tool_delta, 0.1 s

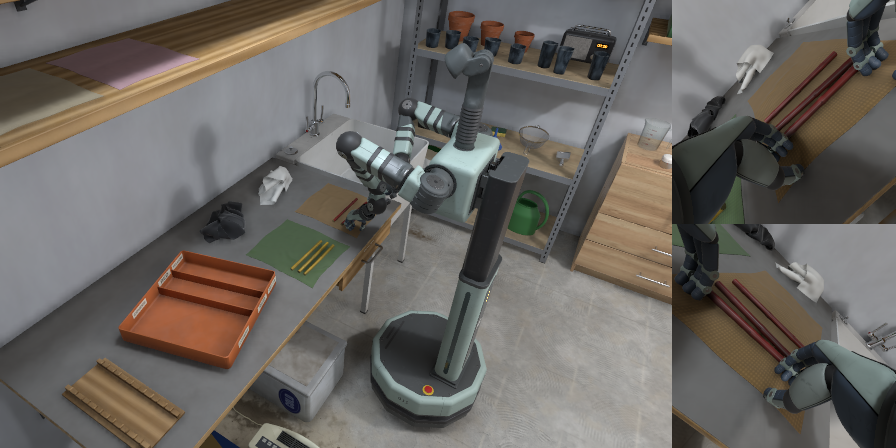R 202 1174 1592, -8 99 -12, -84 -1 54, 22, tips 13 22 104, 17 56 106, 3 56 105, -10 57 102. L 121 1173 1459, 9 99 12, 84 -1 -54, 22, tips 12 -22 104, 18 -57 105, 4 -57 105, -10 -57 102. Base. Camera 2039, 2 62 78, 100 -3 0

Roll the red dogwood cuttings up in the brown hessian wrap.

R500500501500500500501t500500500i500500500m500501500r500500500 L500500502500500500501t500500500i500500500m499499500r500500500 B500500500
